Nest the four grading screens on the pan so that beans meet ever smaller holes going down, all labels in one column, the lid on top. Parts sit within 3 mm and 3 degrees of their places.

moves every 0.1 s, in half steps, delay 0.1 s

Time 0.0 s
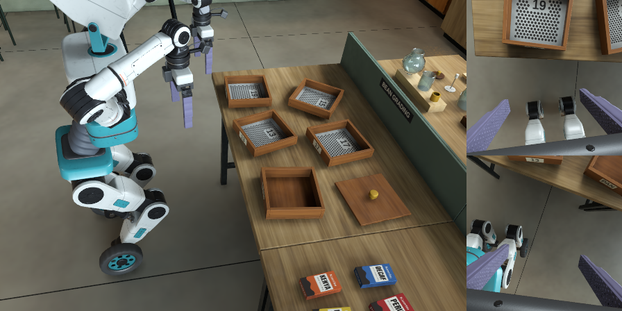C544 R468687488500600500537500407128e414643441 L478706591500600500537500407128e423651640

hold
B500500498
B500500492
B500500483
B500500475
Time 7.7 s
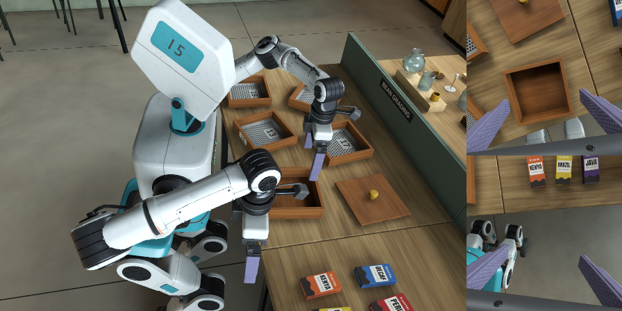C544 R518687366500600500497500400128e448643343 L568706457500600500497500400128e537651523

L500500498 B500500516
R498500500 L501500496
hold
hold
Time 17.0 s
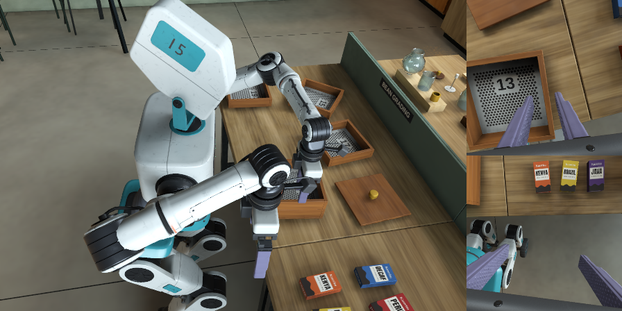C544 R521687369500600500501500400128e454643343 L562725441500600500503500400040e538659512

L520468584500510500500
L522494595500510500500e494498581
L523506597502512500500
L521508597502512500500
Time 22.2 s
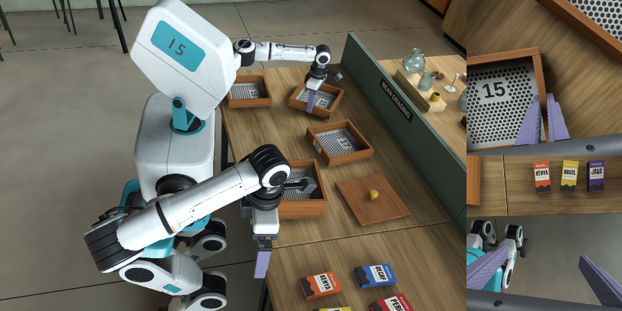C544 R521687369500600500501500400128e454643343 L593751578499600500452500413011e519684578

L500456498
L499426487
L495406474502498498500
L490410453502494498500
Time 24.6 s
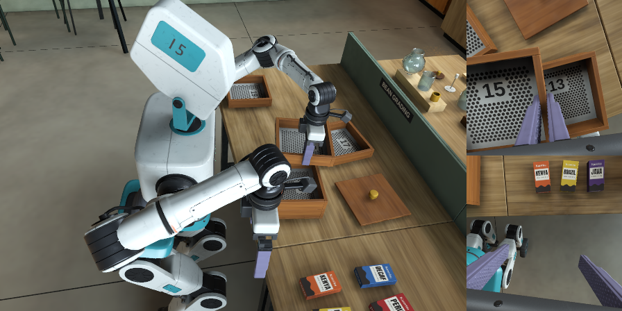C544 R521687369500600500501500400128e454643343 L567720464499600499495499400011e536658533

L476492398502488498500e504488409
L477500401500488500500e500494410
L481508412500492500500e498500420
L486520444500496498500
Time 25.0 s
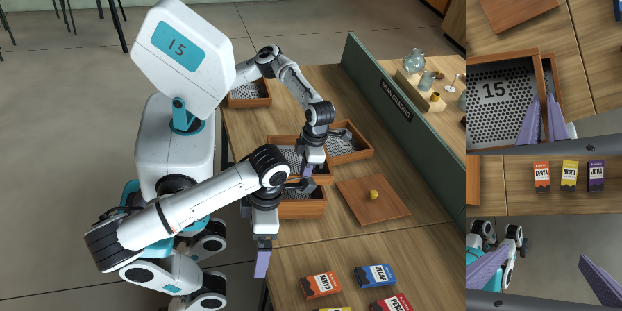C544 R521687369500600500501500400128e454643343 L563720444499600499503499400011e537657518

L493530476500498500500
L499520496
L500506500502500500500
L500498502
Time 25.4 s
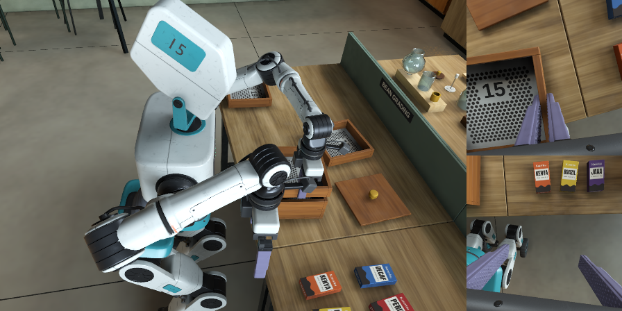C544 R521687369500600500501500400128e454643343 L561724439499600498504498400011e538659511

hold
hold
L500498502504500501500
L500502502
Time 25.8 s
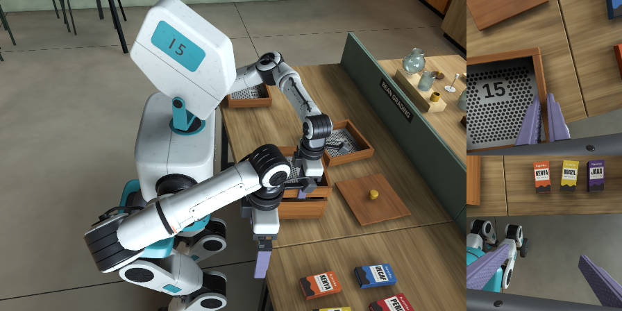C544 R521687369500600500501500400128e454643343 L561724439499600499504499400011e538659511

L502514502504500501500
L502520502
L500518502504500501500
L498512500
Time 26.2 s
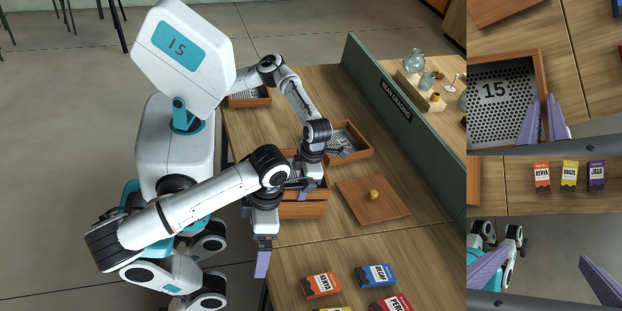C544 R521687369500600500501500400128e454643343 L561728439499600500504500400011e538660511

L498510500
L500508500
L502504502
L500504502500500500529
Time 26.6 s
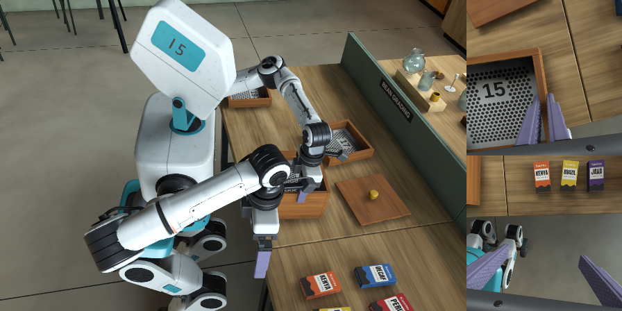C544 R521687369500600500501500400128e454643343 L561730439499600500504500400011e539662510

hold
hold
hold
hold
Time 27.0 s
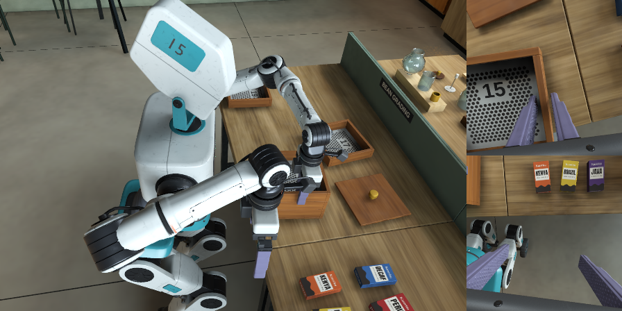C544 R521687369500600500501500400128e454643343 L561731439499600500504500400036e539662511

hold
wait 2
L500480500
L500456500
L502430502e482468496
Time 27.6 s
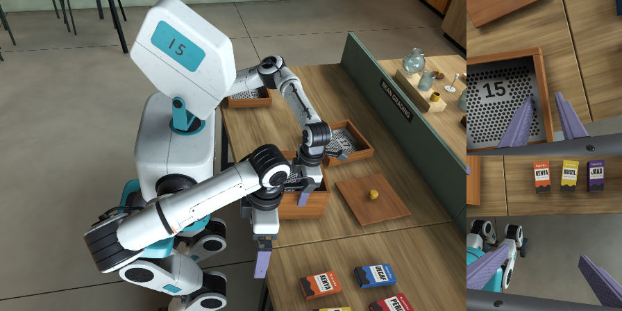C544 R521687369500600500501500400128e454643343 L561729439499600501504501400040e539661511

L504414509500504500500e478462497
L513420532500516500500
L522440556500526500500
L529472572500532500500
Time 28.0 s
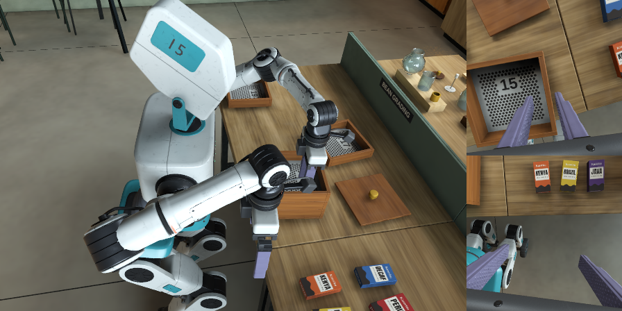C544 R521687368500600500501500400128e454643343 L563712443499600500498500400040e535655512

L532496577500536500500
L532508579500536500500
L532508577500536500500e501512560
L532508577502536500500e498510555
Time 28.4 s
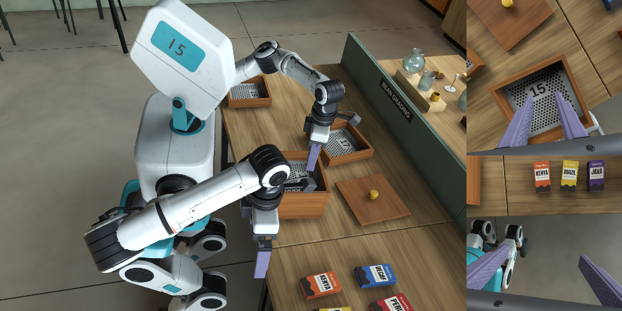C544 R521687369500600500501500400128e454643343 L569709459499600500473500404040e537657525

L532508579502536500500e498516555
L532510579500536500500e496518554
L532508579500536498500
L530508576500536500500
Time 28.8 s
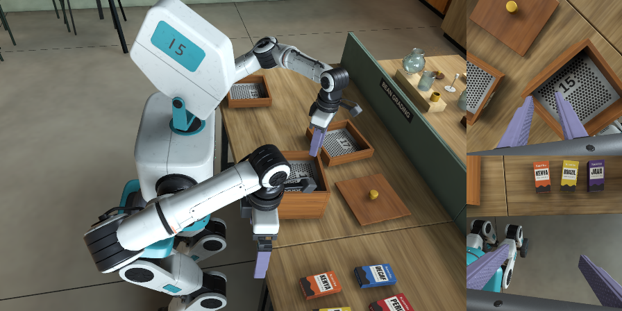C544 R521687369500600500501500400128e454643343 L577711477499600500447499415040e536660538

L532508577500536500500
L533508579502536498500
L532508577502536498500
L532508577500536500500e491512533
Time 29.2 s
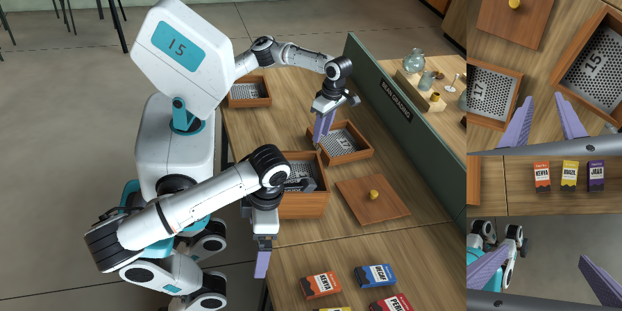C544 R521687369500600500501500400128e454643343 L585713496500600500423500436040e534666550

L532516577500536500500e489512532
L530534574500536500500
L527556570500534500500
L521574552500524498500
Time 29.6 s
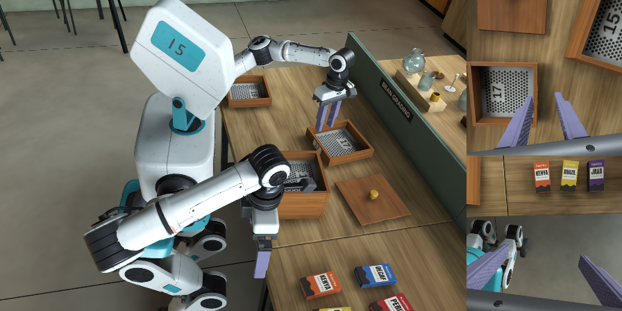C544 R521687369500600500501500400128e454643343 L591717511500600500410499456040e533669555

L513584532500514498500
L507570516502508500500
L501546504
L500522500
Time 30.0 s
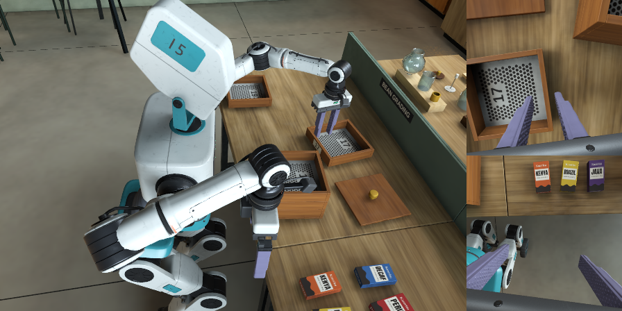C544 R521687369500600500501500400128e454643343 L594734519499600500405499468040e533678561

Le498496502
hold
hold
hold
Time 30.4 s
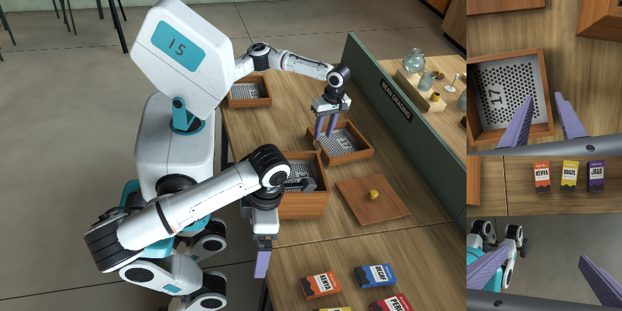C544 R521687369500600500501500400128e454643343 L594737519500600500405500468040e532678561

hold
L499518496
L497536493500500498500
L497548495
L498548500
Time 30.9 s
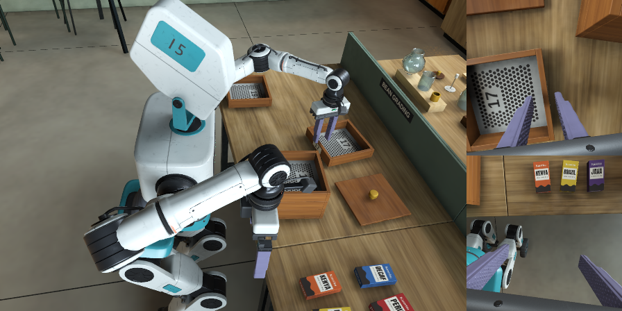C544 R521687369500600500501500400128e454643343 L594741519500600500405500469040e532680562

L500544500
L502534500
L500520500
hold
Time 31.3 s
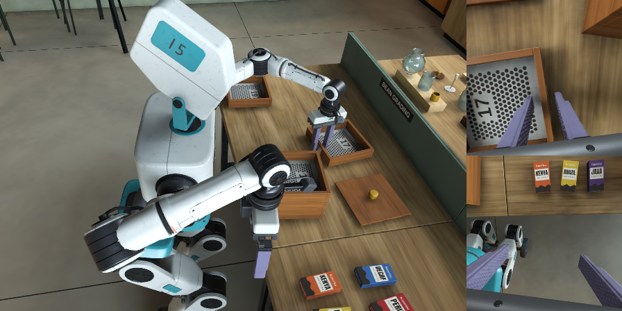C544 R521687369500600500501500400128e454643343 L594750518500600500405500468040e533684563

hold
L500500500498500500460
hold
hold
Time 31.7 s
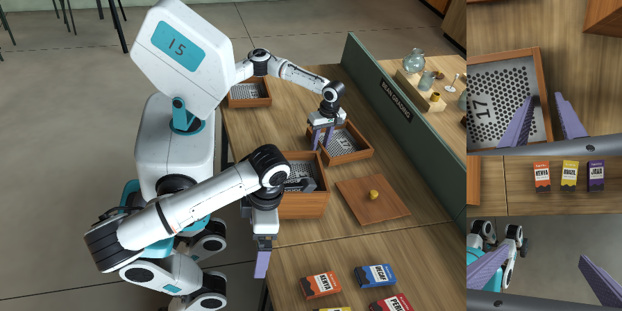C544 R521687369500600500501500400128e454643343 L593751518501600500405500468040e533685563

hold
hold
hold
L502500500
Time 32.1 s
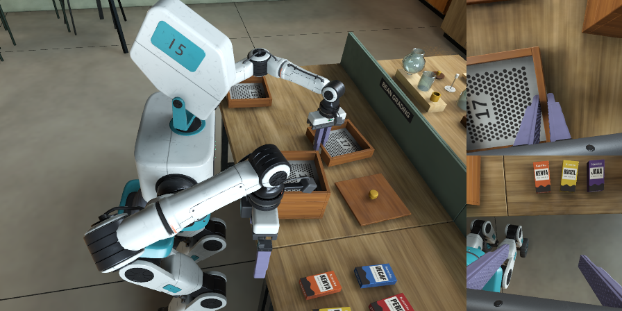C544 R521687369500600500501500400128e454643343 L593751518500600499405500469011e532685563

hold
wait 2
L500482500
L500458500e499476496
L499426496e497462493
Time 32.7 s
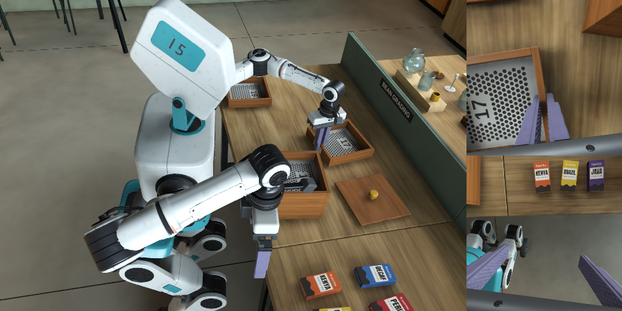C544 R521687369500600500501500400128e454643343 L593749518499600499405499468011e532683562

L494404492503502497500e495460493
L487398485e496456489
L477402474500504498500e495454487
L467408464500506498500e493454486
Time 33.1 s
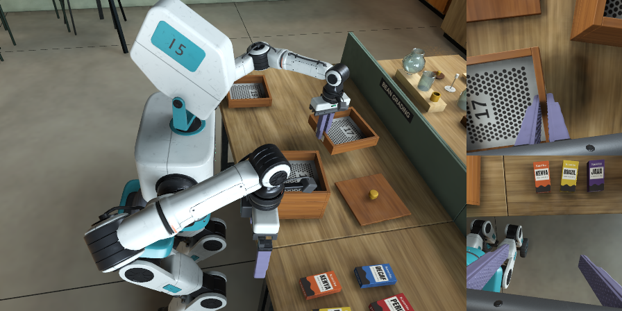C544 R521687369500600500501500400128e454643343 L592732517500600500405500469011e532676561

L457418455500506498500
L447434445500508498500
L438448437500510500500
L436462430500510500500
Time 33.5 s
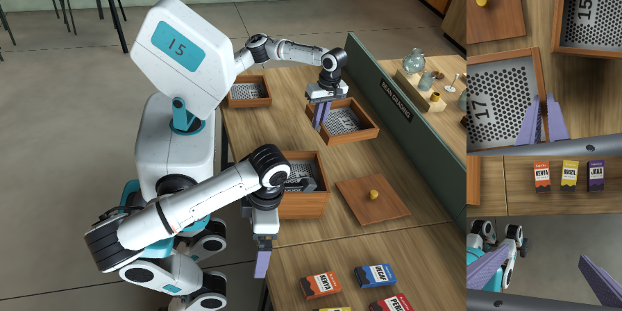C544 R521687369500600500501500400128e454643343 L580713505500600500403500475011e531666557

L432476427500510498500e500476482
L430486427500510498500e500476480
L429494425500510500500e504480474
L429498425500512500500e507484469
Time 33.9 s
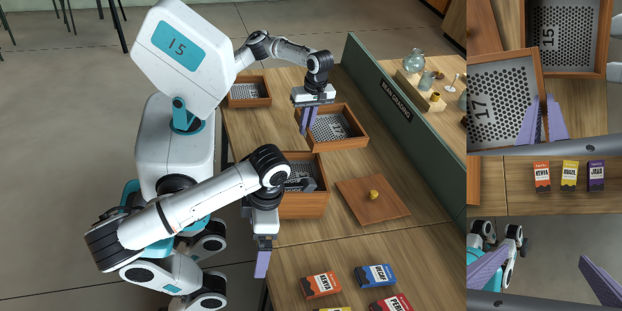C544 R521687369500600500501500400128e454643343 L567708491500600500402500481011e531662553

L429498425498512498500e506482464
L429498425498510498500e505478460
L431498425498510500500e507478452
L434506430500510500500e509484451
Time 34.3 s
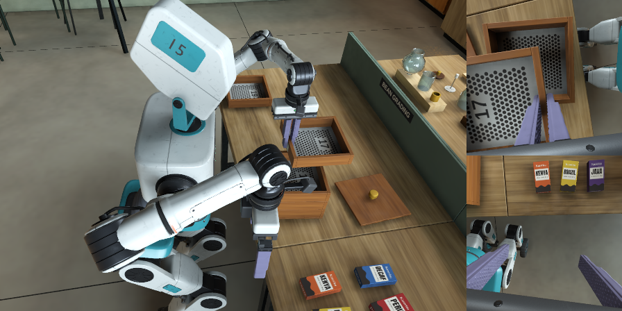C544 R521687369500600500501500400128e454643343 L551708474500600500401500489011e532658545

L440514437500508498500e509488453
L462524459498506498500e507496471
L484530482e506506491
L497520497e504508501
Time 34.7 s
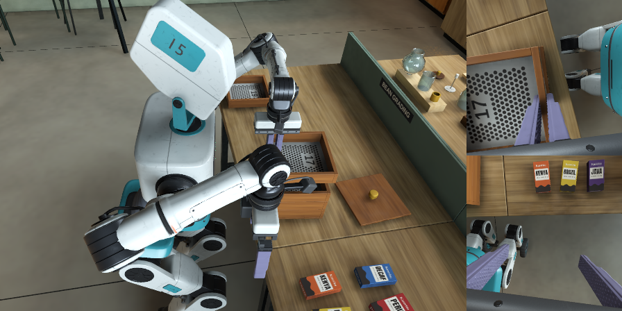C544 R521687368500600500501500400128e454643343 L538712461500600500400500496011e534656535

Le500502500
L502498500500500498500
hold
hold
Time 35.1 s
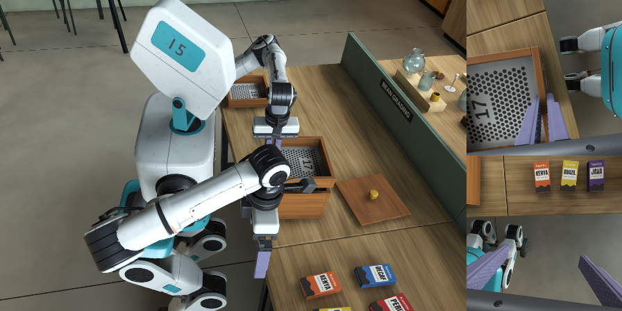C544 R521687369500600500501500400128e454643343 L538714461500600500400500496011e535657535

hold
L497508495
L495518493
L497518495
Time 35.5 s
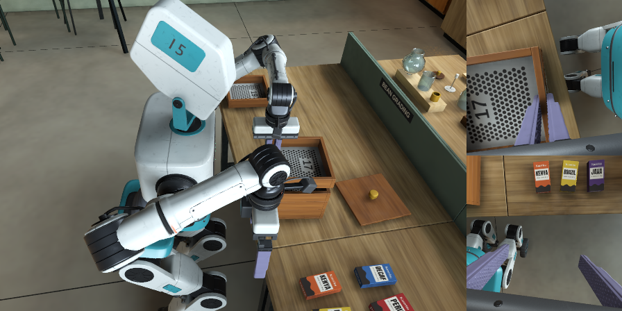C544 R521687369500600500501500400128e454643343 L537716460500600500400500496011e536658535

L500514498
L500512500
L500510500
L500506500
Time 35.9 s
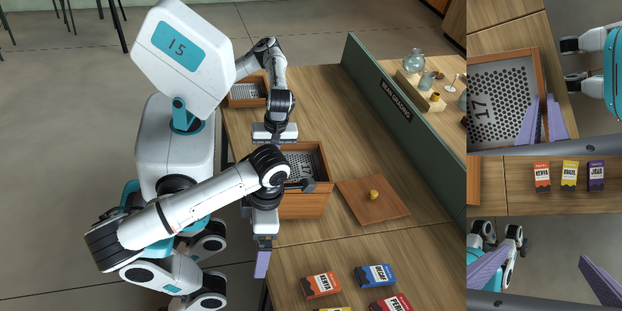C544 R521687369500600500501500400128e454643343 L537720460500600500400500496011e537659535

L500506500500500502529
hold
hold
hold
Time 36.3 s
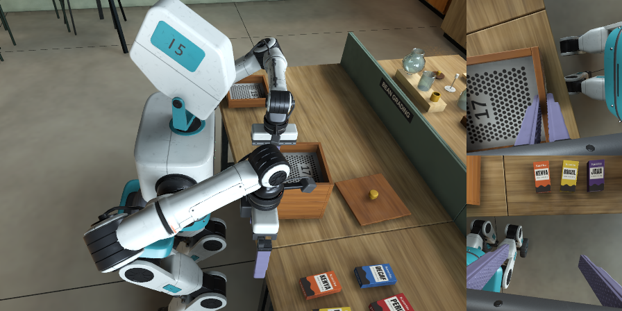C544 R521687369500600500501500400128e454643343 L537720460500600499400500496011e537660535

hold
L500500500
hold
hold
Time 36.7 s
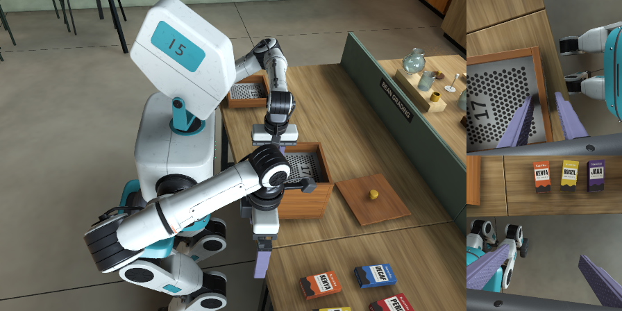C544 R521687369500600500501500400128e454643343 L537721460499600500400499496040e537660535

L500484500
L500464500e490480500
L502440502e484470500
L508428512500496498500e481470504
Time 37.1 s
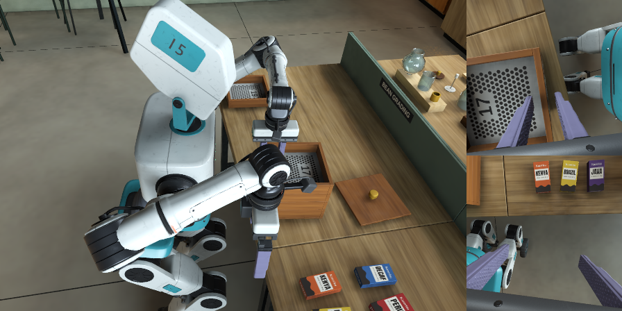C544 R521687369500600500501500400128e454643343 L537715460499600499400499496040e536658535

L525446536500484500500e482484527
L539474562500472500500e485498550
L547492574500468500500e484508560
L548500576500468500500e485512558
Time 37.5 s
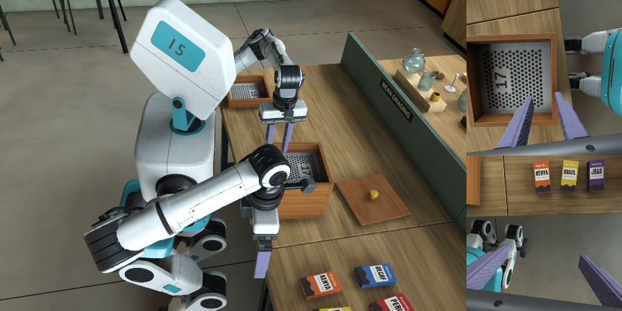C544 R521687369500600500501500400128e454643343 L545705472499600499402499478040e531655544

L549504574500466500500e484514554
L549504574502466498500
L545502574502468498500
L542502567500472500500
